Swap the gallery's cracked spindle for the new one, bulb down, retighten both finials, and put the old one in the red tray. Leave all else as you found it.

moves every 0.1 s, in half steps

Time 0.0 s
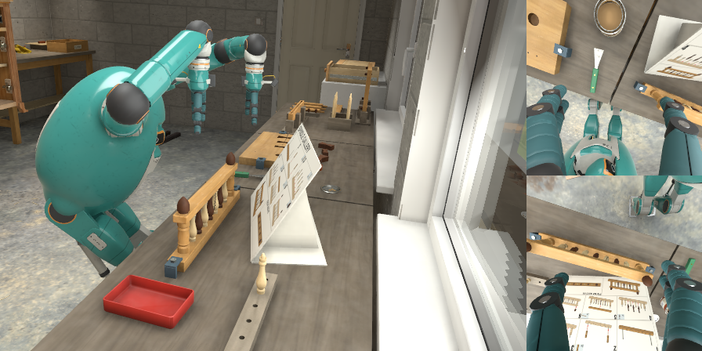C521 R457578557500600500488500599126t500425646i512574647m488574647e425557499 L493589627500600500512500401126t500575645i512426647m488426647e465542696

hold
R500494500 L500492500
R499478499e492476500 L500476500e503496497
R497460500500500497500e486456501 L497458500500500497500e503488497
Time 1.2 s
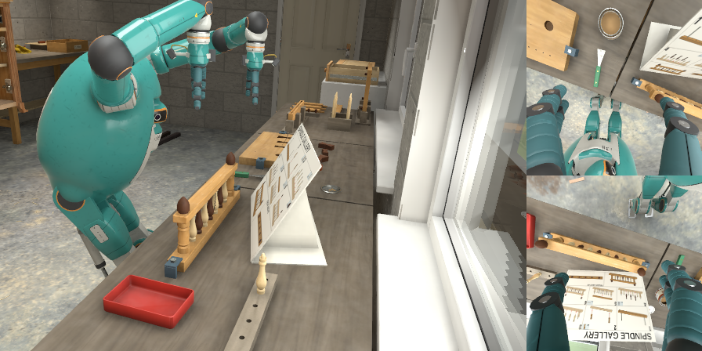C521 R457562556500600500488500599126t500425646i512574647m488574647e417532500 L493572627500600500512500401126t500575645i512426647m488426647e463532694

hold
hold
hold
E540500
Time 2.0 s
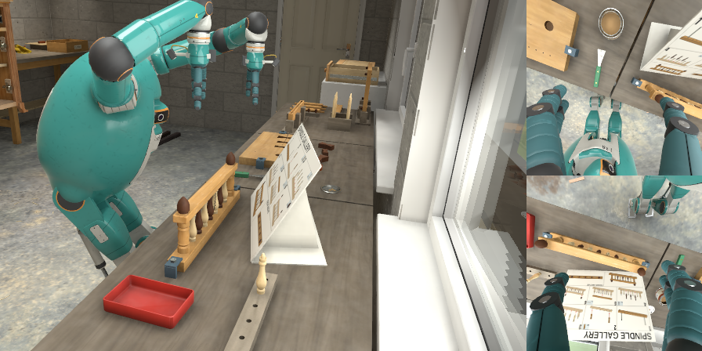C521 R457562556500600500488500599126t500425646i512574647m488574647e417533500 L493573627500600500512500401126t500575645i512426647m488426647e463532694

hold
B500499500
B500497498
B499493496
L500500497 B498489493
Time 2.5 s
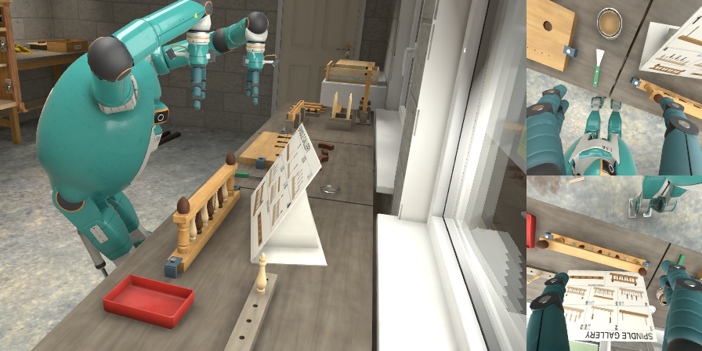C521 R456562555500600500489500599126t500425646i512574647m488574647e416533498 L493573626500600500511500401126t500575645i512426647m488426647e463532692

B497485491
B497481489
B497478488
B496475486
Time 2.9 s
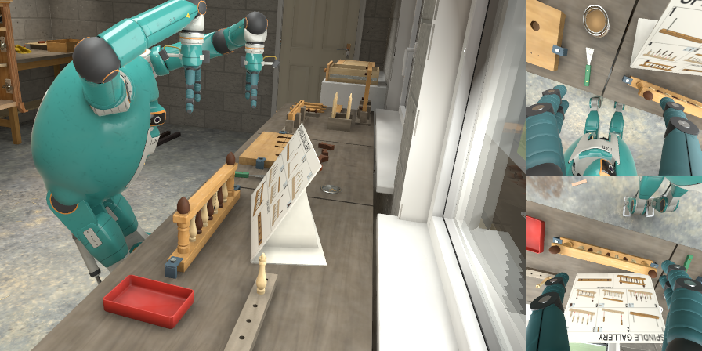C521 R453562544500600500492500600126t500425646i512574647m488574647e412533489 L493573614500600500508500400126t500575645i512426647m488426647e465532681

B496472484
B495470482
B495468481
B494466480
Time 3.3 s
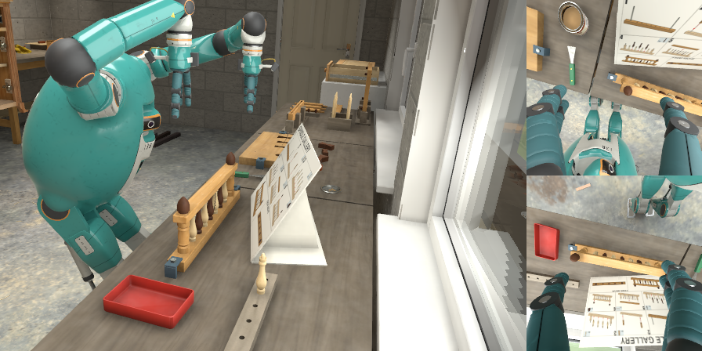C521 R449562529500600500497500600126t500425646i512574647m488574647e404533474 L491573597500600500503500400126t500575645i512426647m488426647e467532663

B494464480
B494463479
B494462478
B494462478
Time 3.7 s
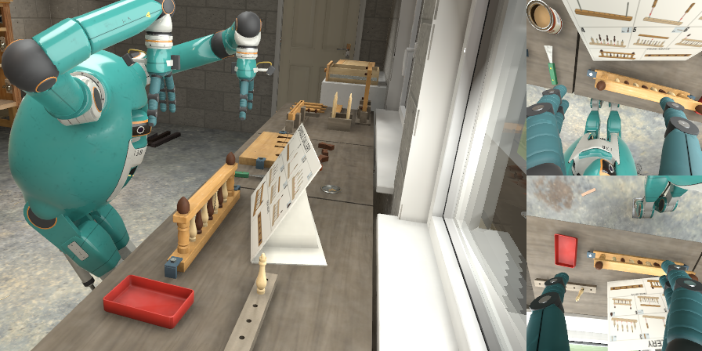C521 R441562508500600500503500600126t500425646i512574647m488574647e392533456 L488573573500600501497501400126t500575645i512426647m488426647e468532640

B494462478
B494463478
B494463479
B494464479
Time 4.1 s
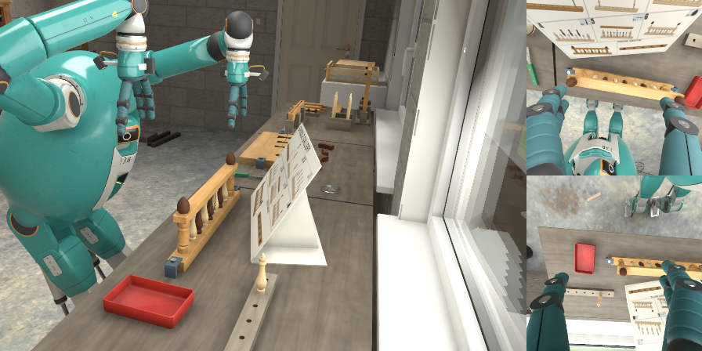C521 R431562485500600500511499599126t500425646i512574647m488574647e380533439 L482573546500600501489501401126t500575645i512426647m488426647e467532617

B494466480
B495468481
B495470483
B495473484
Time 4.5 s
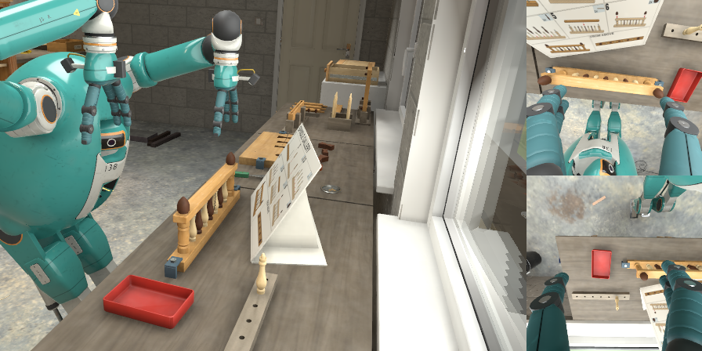C521 R421562467500600500516499599126t500425646i512574647m488574647e368533424 L476573525500600501484501401126t500575645i512426647m488426647e465532598

B496476486
B497479488
B497482490
B498485491
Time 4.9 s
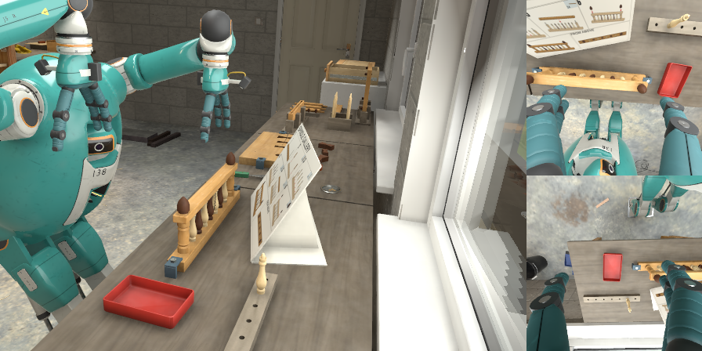C521 R414562456500600501520499598126t500425646i512574647m488574647e359533415 L471573512500600501480501402126t500575645i512426647m488426647e463532584

B499488493
B499493496
B499497498
hold
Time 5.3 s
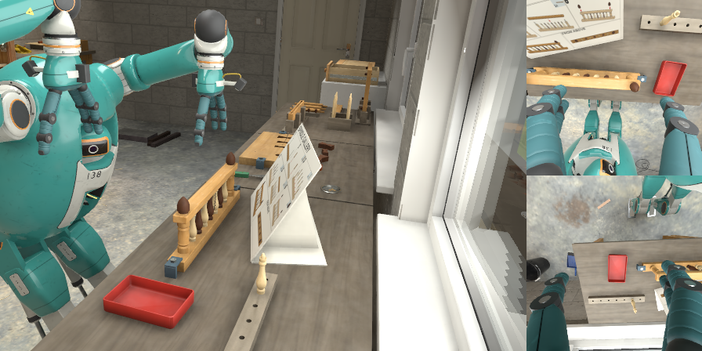C521 R412562452500600501522499598126t500425646i512574647m488574647e356533412 L469573507500600501478501402126t500575645i512426647m488426647e463532580

hold
hold
hold
hold
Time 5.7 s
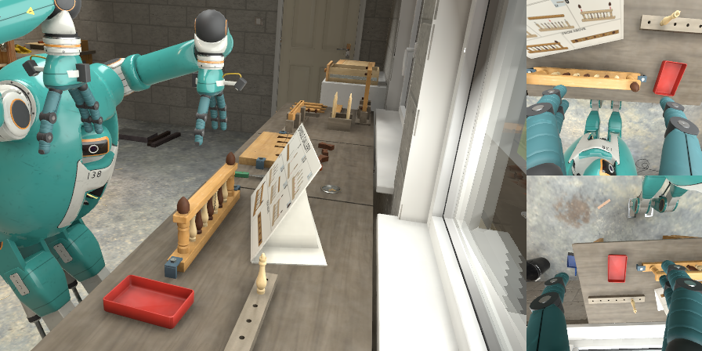C521 R412562452500600500522500598126t500425646i512574647m488574647e356533412 L470573507500600500478500402126t500575645i512426647m488426647e463532580

hold
E504501
E522504
E551509
E586515
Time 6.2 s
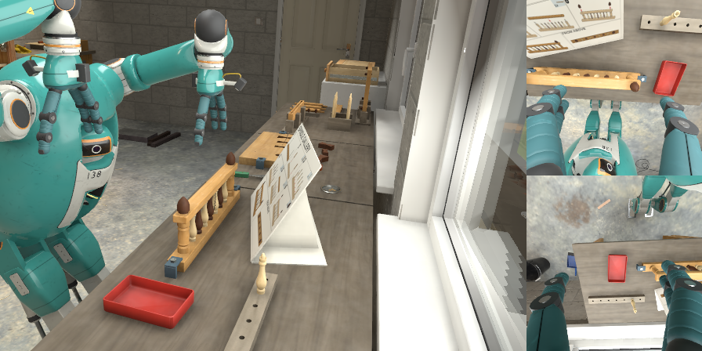C521 R412562452500600500522500598126t500425646i512574647m488574647e356533412 L470573507500600501478500402126t500575645i512426647m488426647e463532580

E614521
E631524
E633524
E621522
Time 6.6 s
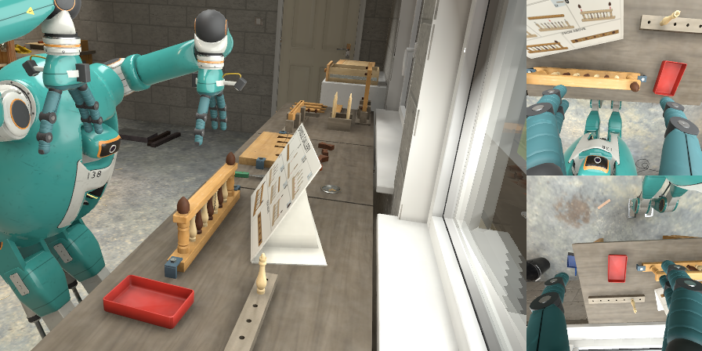C521 R412562452500600500522500598126t500425646i512574647m488574647e356533412 L470573507500600501478500402126t500575645i512426647m488426647e463532580

E594517
E559511
hold
hold
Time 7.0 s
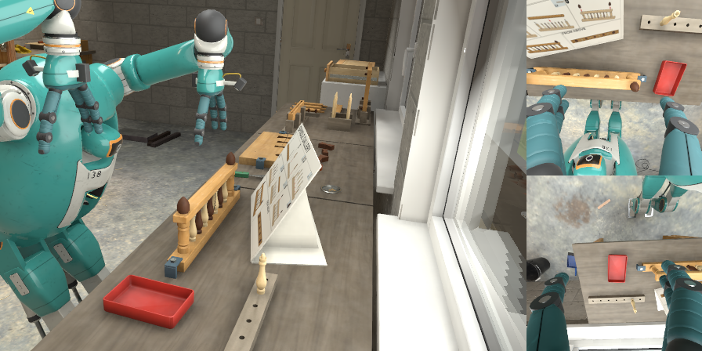C521 R412562452500600500522500598126t500425646i512574647m488574647e356533412 L469573507500600500478500402126t500575645i512426647m488426647e463532580

hold
hold
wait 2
Rt500503500i500497500m500497500 L502506532500520500500t500497500i500503500m500503500e507492536
Rt500512500i500489500m500489500 L507512566500544500500t500488500i500512500m500512500e513492571
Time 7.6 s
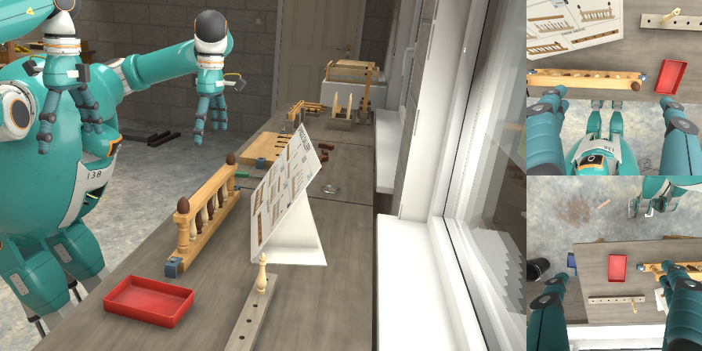C521 R412562452500600500522499598126t500426646i512573647m488573647e356533412 L470573509500600501473501404126t500574646i512427647m488427647e463532583

Ri500488500m500488500 L509516590500558500500t500488500i500512500m500512500
Rt500510499i500489499m500489499 L509518602500566500500t500490500i500511500m500511500
Rt500507499i500490499m500490499 L512520605500570500500t500493500i500511500m500511500
Rt500506500i500489500m500489500 L512520603500570500500t500494500i500511500m500511500
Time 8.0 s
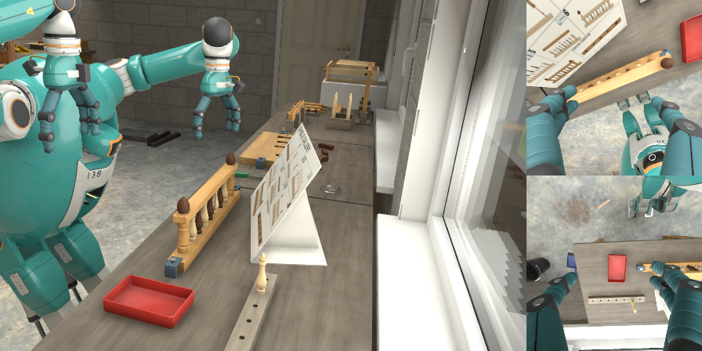C521 R412562452500600501522499598101t500439645i512558647m488558647e356533412 L472577530501600500431500428102t500561646i512442647m488442647e467535604

Rt500506500i500488500m500488500 L510520604502570500500t500494500i500511500m500511500
Rt500506500i500487500m500487500 L510518606502572500500t500494500i500511500m500511500
Rt500508500i500488500m500488500 L510518606502572500500t500493500i500511500m500511500
Rt500508500i500488500m500488500 L512520605502570502500t500492500i500511500m500511500e471520598
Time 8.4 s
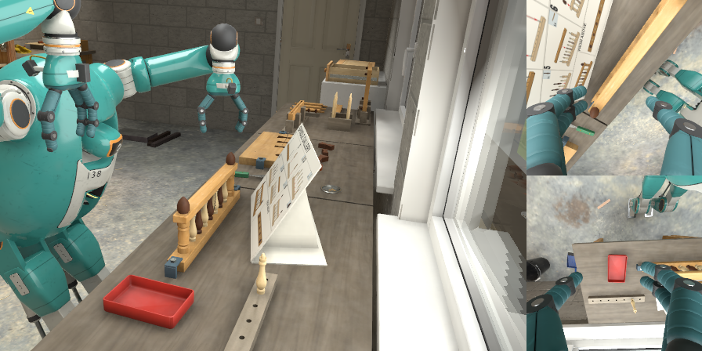C521 R412562452500600501522499598079t500447645i512543646m488543646e356533412 L475581554501600499404501473081t500553646i512455647m488455647e464541626

Rt500509500i500488500m500488500 L512520603502570502500t500491500i500512500m500512500e465514591
Rt500509500i500488500m500488500 L510520604502572500500t500491500i500512500m500512500e456512589
Rt500509500i500494500m500494500 L509528600502572500500t500491500i500511500m500511500
Rt500509500i500495500m500495500 L509540590500568500500t500491500i500505500m500505500
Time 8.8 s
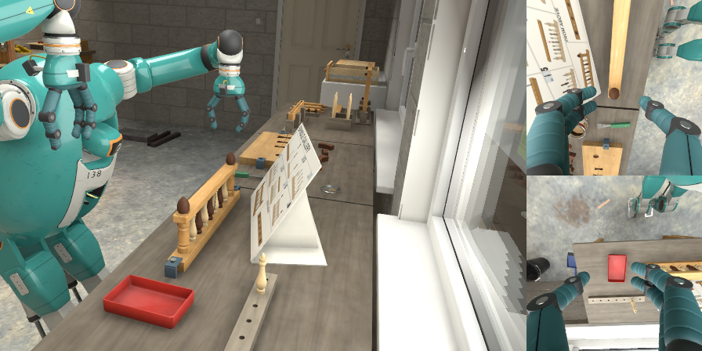C521 R412562452500600501522499598056t500458646i512531647m488531647e356533412 L477586576500600500403501526057t500543646i512469647m488469647e455545647

Rt500512500i500496500m500496500 L506556558500562502500t500489500i500504500m500504500
Rt500512500 L504562528502552500500t500488500
Rt500509498i500491498m500491498 L503554508502538500500t500491498i500509498m500509498
Rt500502500i500499500m500499500 L500536500500526500500t500497499i500501499m500501499
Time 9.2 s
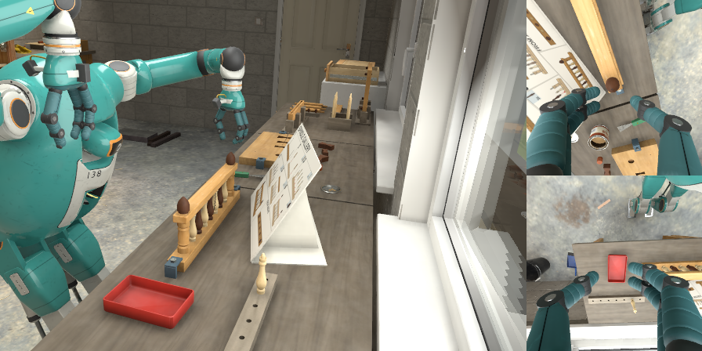C521 R412562452500600500522499598038t500471645i512526646m488526646e356533412 L478598585500600500421500561040t500530646i512473647m488473647e450550654

Rt500510498i500493499m500493499 L500518500t500498500
Rt500500501i500503501m500503501 L500506500500504500500i500497501m500497501
hold
hold
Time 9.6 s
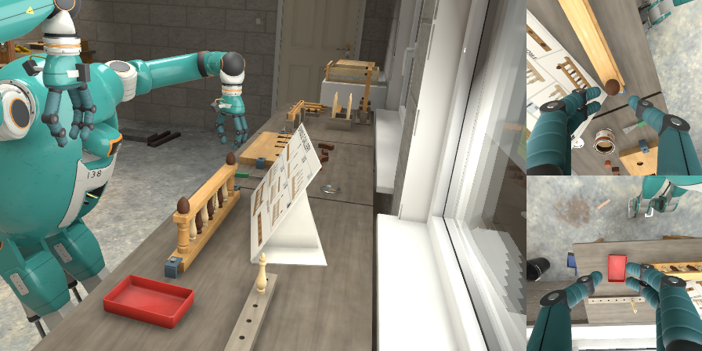C521 R412562452500600500522500598032t500475645i512524646m488524646e356533412 L478601585500600500425500566038t500528646i512473646m488473646e450551654

hold
hold
hold
R500500500500502500500
R502502498502506500500
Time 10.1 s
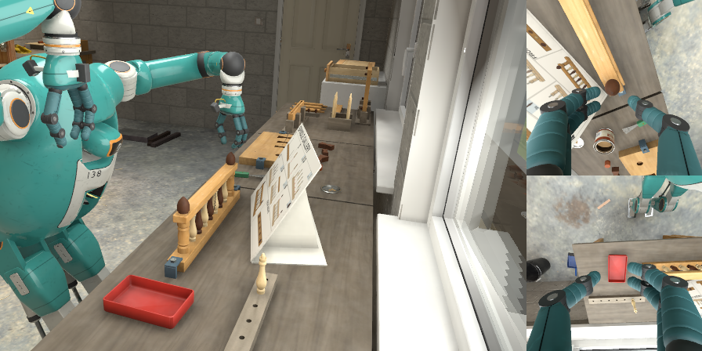C521 R412562452500600501523499597037t500472646i512526647m488526647e356533412 L478601585500600500424500565038t500528646i512473647m488473647e450551654

R504504498502510500500
R508508495504516500500
R510510495504522498500
R512512495506528498500
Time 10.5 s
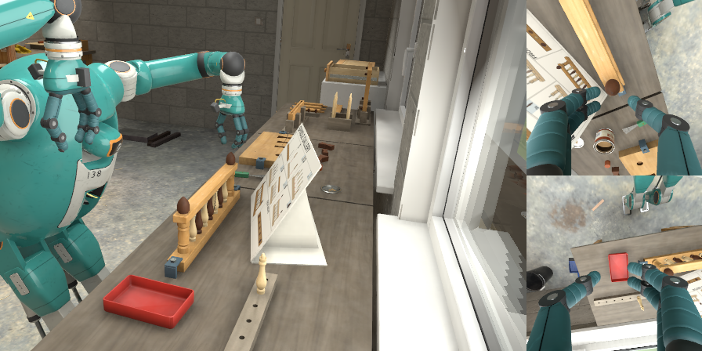C521 R413563451501600503534497594037t500472646i512526647m488526647e356535411 L478601585500600500424500565038t500528646i512473647m488473647e450551654

R514512495506532500500e509522491
R516516495508536499500
R520518497508540499500
R522522498510546501500e514524493
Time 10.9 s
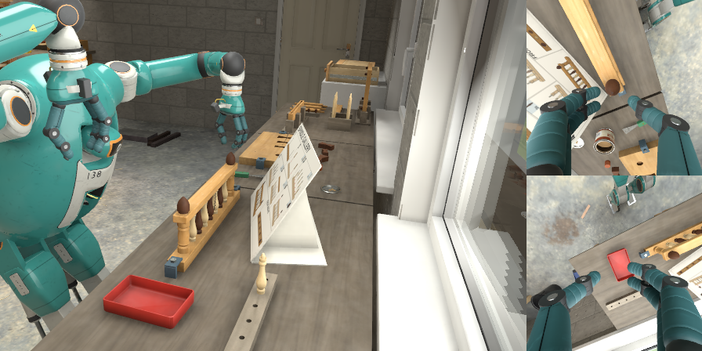C521 R417567450503600509561491578037t500472646i512526647m488526647e358540409 L478601585500600500424500565038t500528646i512473647m488473647e450551654

R524522500510548503500e521532490
R528524502510550505500e525534490
R532528504510554505500e525534492
R533528510511554507500e532534494
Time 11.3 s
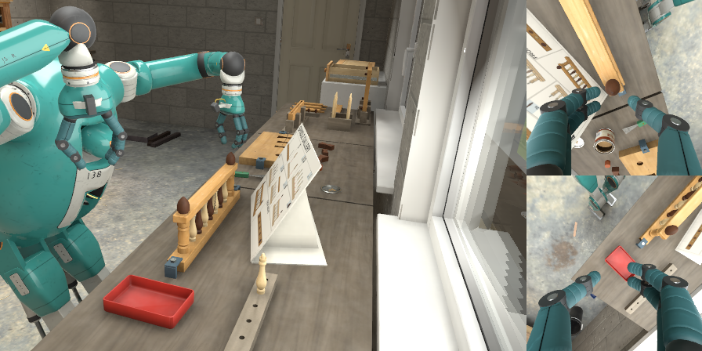C521 R424573451504599516587489548037t500472646i512526647m488526647e363547407 L478601585500600500424500565038t500528646i512473647m488473647e450551654

R535530513511556509500e536532495
R538530519511558511500e538530497 L500498500
R538532523509558511500e544532501
R540532527507556514500
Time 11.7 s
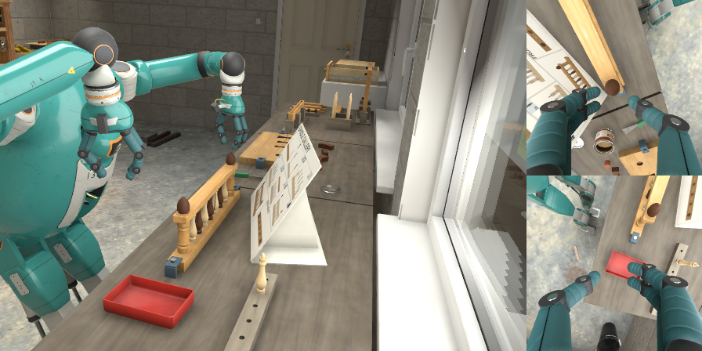C521 R432580456503598522600496506037t500472646i512526647m488526647e372554406 L478601585500600500424500565038t500528646i512473647m488473647e450551654

R541530533505556516500
R539530537505556516500
R539530539503556514500
R537528543499554514500e553510514
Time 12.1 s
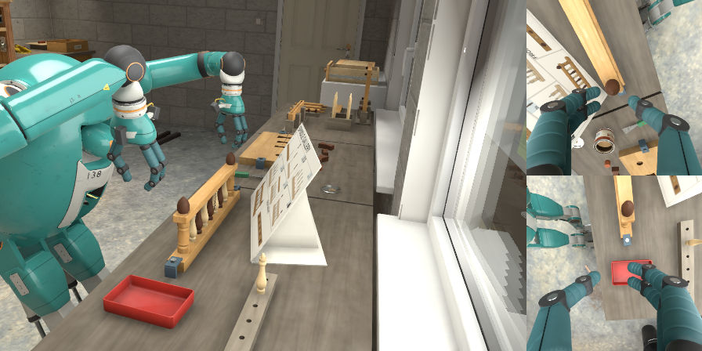C521 R441587464501597524593508465037t500472646i512526647m488526647e384560408 L478600585500600500424500565038t500528646i512473647m488473647e450551654

R535526546497552516500e553502516
R531524546495550514500e556502520
R529524546495548512500e554500522
R527522546493548511500e552496524
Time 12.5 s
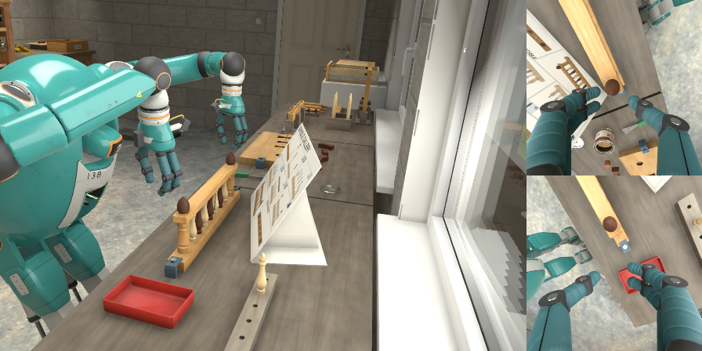C521 R447592473498598520576515437037t500472646i512526647m488526647e397560413 L478601585500600500424500565038t500528646i512473647m488473647e450551654

R525520544491546509500e550492526
R521520543490542507500e546490527
R519518541490540507500e544488527
R519514537490538505500e540486527
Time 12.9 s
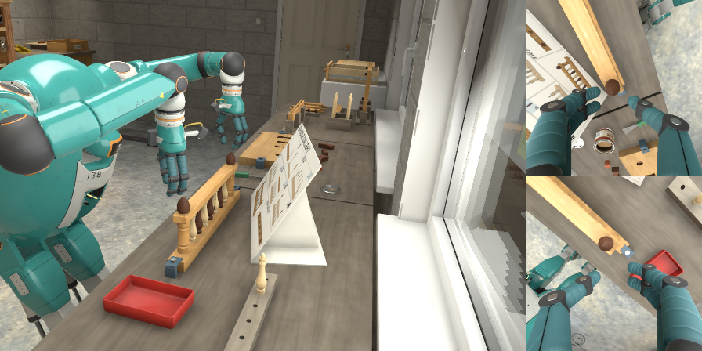C521 R453596483497599513547513413037t500472646i512526647m488526647e407558419 L478601585500600500424500565038t500528646i512473647m488473647e450551654

R516514533488534503500e536486525
R512512527488532501500e532484526
R510512523490528501500e526488520
R510508521492524499500e521486518
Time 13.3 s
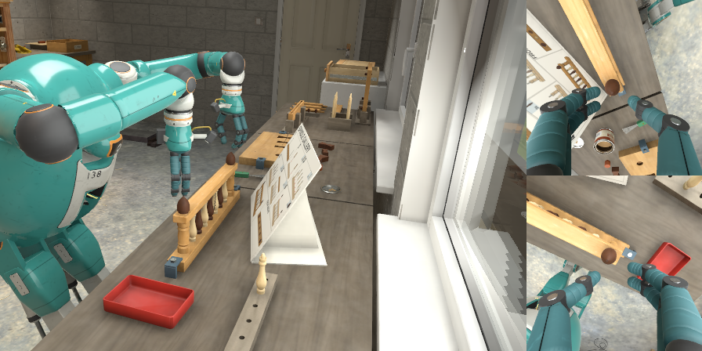C521 R455599489498600505526505404037t500472646i512526647m488526647e415555424 L478601585500600500424500565038t500528646i512473647m488473647e450551654

R507510518494522498500e519490519
R507506516494518498500e515490515
R505506510494512498500e511490511
R504502506496508498500
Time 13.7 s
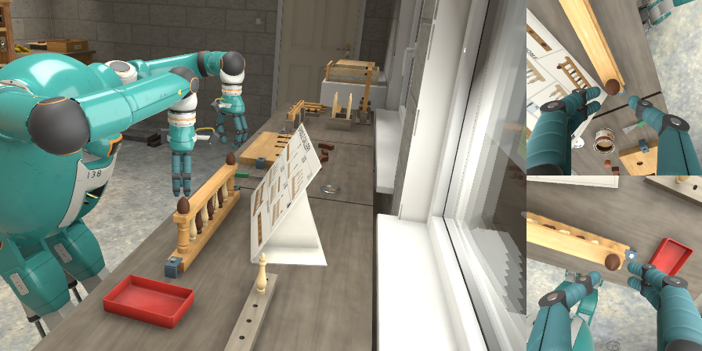C521 R457600492500600500514500401037t500472646i512526647m488526647e418552428 L478600585500600500424500565038t500528646i512473647m488473647e450551654

R500502504
R500500502500502500500
hold
hold
R500526504500506500500 L502518498500504500500
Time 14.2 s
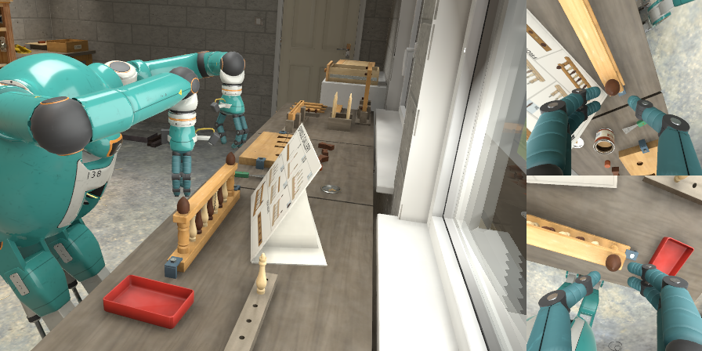C521 R457600492500600500512500401037t500472646i512526647m488526647e419552428 L478601585500600500424500565038t500528646i512473647m488473647e450551654

R503550508500514500500 L504538496500508500500
R502554506500514500500 L504548498500512500500
R500542502500510500500 L504544500500512500500
R498524500500506500500 L500538500500510500500
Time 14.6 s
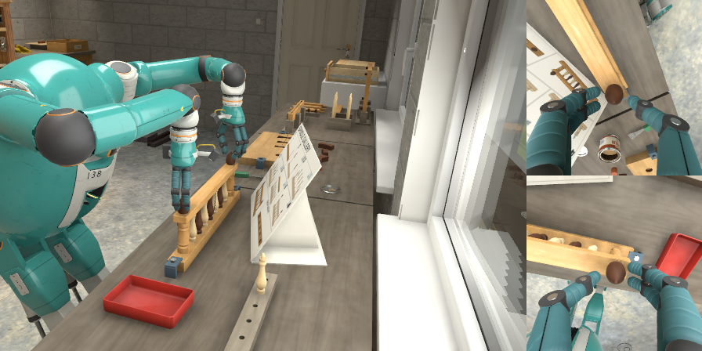C521 R457611493500600500503500400037t500472646i512526647m488526647e420558429 L479610584500600500430500571038t500528646i512473647m488473647e451555654

R500508500 L500528500500506500500
L500516500500504500500
L500506500
hold
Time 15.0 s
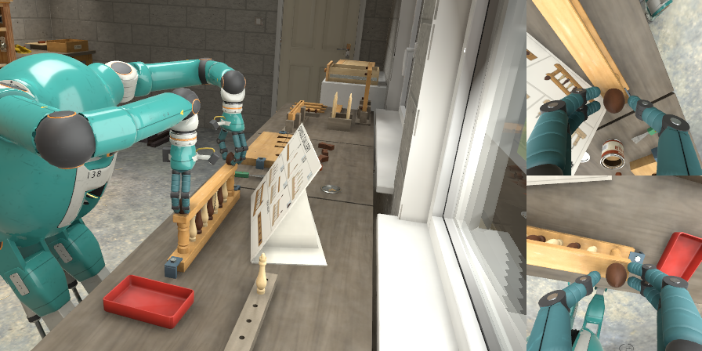C521 R457612493500600500502500400037t500472646i512526647m488526647e420558429 L479614584499600500432500573038t500528646i512473647m488473647e451557654

hold
Rt500509500i500491500m500491500 Lt500491500i500509500m500509500
Rt500512500i500488500m500488500 Lt500495499i500503499m500503499
Rt500504500i500498500m500498500 Lt500483494i500513496m500513496
Rt500509496i500493497m500493497 Lt500495500i500505500m500505500
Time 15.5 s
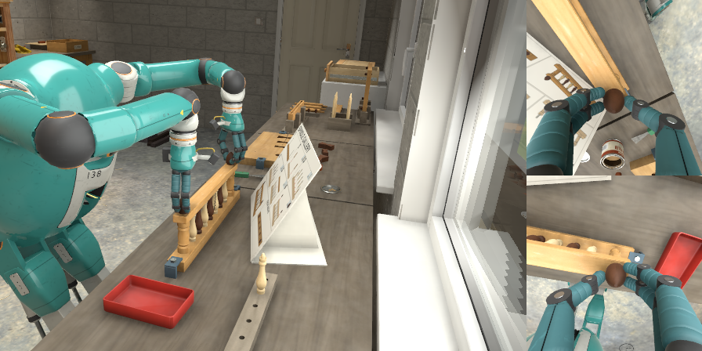C521 R457612493500600500502500400023t500480646i512521647m488520647e420558429 L479614584499600500432500573025t500522645i512479646m488479646e451557654

Rt500522489i500482492m500483492 Lt500501501i500503501m500503501
Rt500534480i500471487m500472487 Lt500493498i500503500m500504499
R500498500t500533480i500471487m500472487 Lt500477489i500515494m500516493
Rt500530484i500474489m500475489 Lt500464479i500525488m500525488
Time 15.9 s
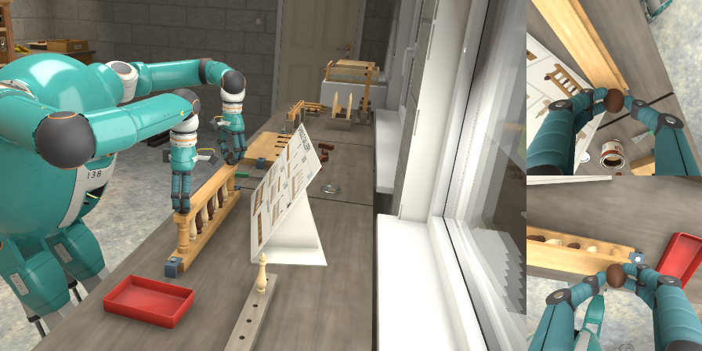C521 R457612493500600500502500400018t500483644i512518646m488518645e420558429 L479614584499600500432500573020t500520645i512484645m488482645e451557654

Rt500532482i500472488m500473488 Lt500464478i500525487m500526487
Rt500533480i500471487m500471487 Lt500463478i500526487m500528487
hold
Ri500471486 Li500526488
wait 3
R500494500
hold
hold
R498494500502452500500 L502496498500450500500e502490498
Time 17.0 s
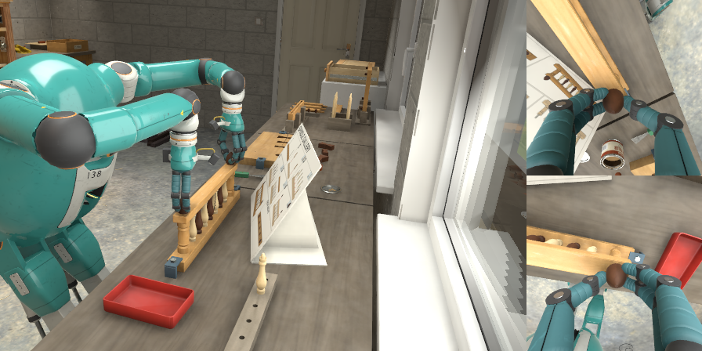C521 R457612493500600500507500400018t500483644i512518646m488518646e420558429 L479614584500600500429500570018t500519644i512484645m488483645e451557655

R496494498502402500500e498496498 L502496498500402498500
R496494498500384500500 L502496500500384498500
R496494498500382500500t500530483i500474488m500474488 L502496500500380500500
R496494496500380500500t500533480i500471486m500471486 L502496500500378500500
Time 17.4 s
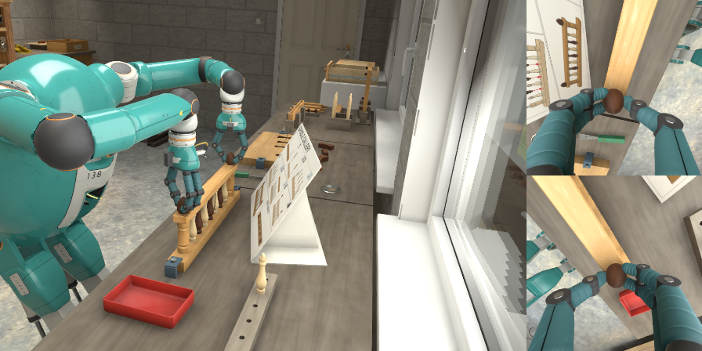C521 R457612493500600500581500441018t500482644i512518646m488517646e419559428 L478614584500600500400500491018t500519644i512484645m488483645e451555654

R498494496500380500500 L502496500500380500500
R498494496500382500500e496496496 L502496502500380500500
R498494494500382500500 L502496502500380500500
R500494494500382500500 L500496502500380500500i500525489e498492502
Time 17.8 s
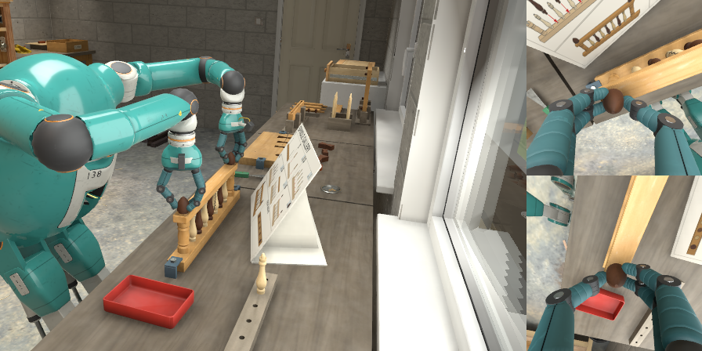C521 R457612492500600500599500515018t500483644i512518646m488518646e419559428 L479614584500600500435500424018t500519644i512484645m488483645e451555654

R500494494500382500500 L500496502498380500500
R502494494500382500500 L500496504500380500500
R502494496500382500500 L500496504500378500500
R504494496500382498500e500496500 L498496504500378500500e496490502
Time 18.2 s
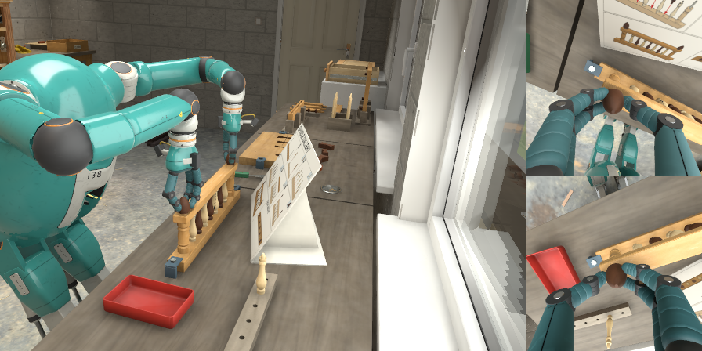C521 R457612492500600501541499591018t500483644i512518646m488518646e419561428 L479614584500600500530500405018t500519644i512484645m488483645e451555654

R504494496500382498500 L498496504500380498500
R504494498498382498500 L498496502500380498500
R504494498498382498500 L496496502498380500500
R504494498500382500500 L496496502498380500500
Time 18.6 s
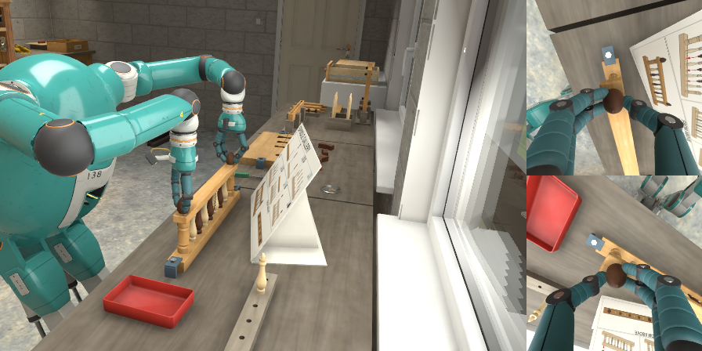C521 R458612492500600500454500589018t500483644i512518646m488518646e419561428 L479614584500600500593500464018t500519644i512484645m488483645e451554654

R504494500500380500500e502496502 L496496502498380500500e496490502
R504494500500382498500 L496496500500380500500
R504494502500382498500 L496496500500380498500
R502494502500382498500 L496496500500380498500
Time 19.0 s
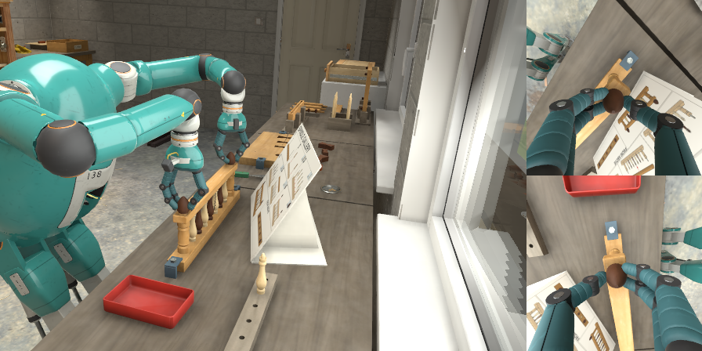C521 R458612492500600500405499531018t500483644i512518646m488518646e420562428 L479614584500600500592500540018t500519644i512484645m488483645e451553654

R502494502500382498500 L496496498500380500500
R500494502500382500500 L496496498500380500500e498492502
R500494502500390500500 L498496498500388498500
R500494502500430498500 L498496498500430498500
